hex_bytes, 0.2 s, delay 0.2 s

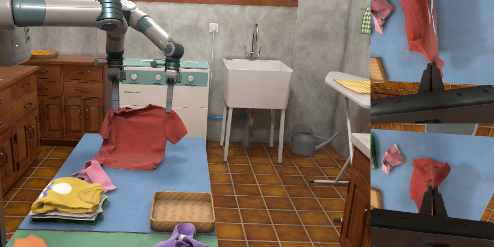R -283 495 1783, 5 95 -30, 0 30 95, 5. L -56 495 1785, -5 95 -29, 0 29 96, 3. Base. Camera 1476, 1 30 95, 100 -3 0

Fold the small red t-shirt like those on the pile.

800800800800800800F368047FD806800800800FFF800800800
